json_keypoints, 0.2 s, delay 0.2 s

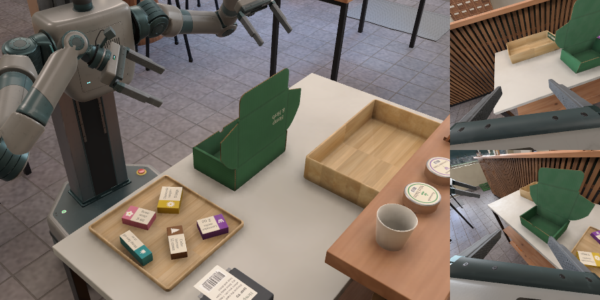R 468 -5 228, 41 72 -56, 75 -62 -23, 128. L 421 532 208, 82 0 -57, -5 -100 -7, 128. Base. Camera 1516 -673 927, -60 53 -61, 66 75 -1
{"right": {"points": [418.2, -90.5, 295.4, 412.3, 41.1, 245.1, 523.6, -50.3, 210.8]}, "left": {"points": [322.9, 531.8, 276.0, 417.8, 457.9, 202.4, 425.2, 605.4, 212.7]}, "base": [0.0, 0.0, 0.000]}

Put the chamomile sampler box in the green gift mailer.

{"right": {"points": [428.4, -96.6, 290.4, 423.4, 33.1, 237.2, 532.2, -57.1, 204.9]}, "left": {"points": [323.4, 530.8, 276.2, 418.3, 457.1, 202.5, 425.7, 604.5, 213.0]}, "base": [-0.2, 0.2, 0.000]}
